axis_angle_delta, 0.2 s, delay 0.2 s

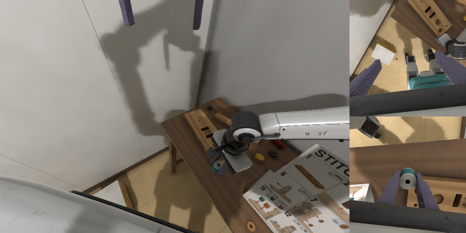R 365 -98 71, 0 0 -100, 84 55 0, 35. L 423 123 518, 0 0 -100, 0 -100 0, 128. Base. Head 15 47. Camera 147 21 558, 66 18 -73, 26 -97 0

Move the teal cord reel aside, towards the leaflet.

right position: 1.5 -8.4 -0.1; rotation: -0.35 0.94 0.02 0.3; gripper: 2.5
left position: 0.0 0.0 0.0
base: 0.0 0.0 0.0
head: -0.1 0.0
